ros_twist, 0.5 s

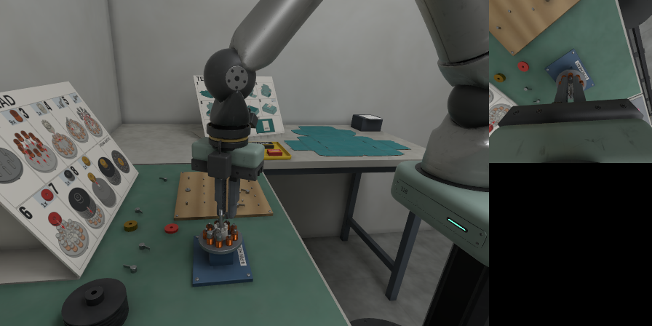R 551 58 888, 0 0 -100, -89 45 0, 9. Base. Camera 588 476 1133, -14 -93 -35, -99 14 4

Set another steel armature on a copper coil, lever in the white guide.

twist: {linear: {x: -0.002, y: 0.000, z: -0.015}, angular: {x: 0.00, y: 0.00, z: 0.00}}
gripper: {position: 0.007}
cmd_vel: {linear: {x: 0.000, y: 0.000}, angular: {z: 0.000}}
